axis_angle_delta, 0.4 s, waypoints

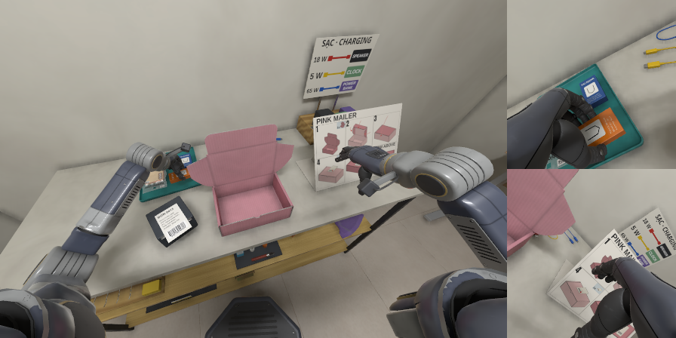R 439 -306 211, 26 -14 -96, 94 26 22, 96, tips 15 -12 123, 21 106 124, 4 106 125, -13 107 122, -28 104 102. L 593 273 72, 6 -16 -99, -94 -35 0, 40, tips 16 -18 124, 21 -74 125, 4 -73 125, -13 -72 122, -28 -90 109. Base. Camera 114 -4 590, 69 -3 -73, -4 -100 0

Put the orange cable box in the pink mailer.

right position: -0.1 0.0 0.0
left position: -8.6 0.8 4.2; rotation: -0.32 0.45 -0.83 3.8; gripper: 2.5; thumb: -0.1 -1.2 -0.2; index: 0.0 0.7 -0.1; middle: 0.0 0.3 -0.1; ring: 0.0 0.2 -0.1; little: 0.0 0.0 0.0
base: 0.0 0.0 0.0
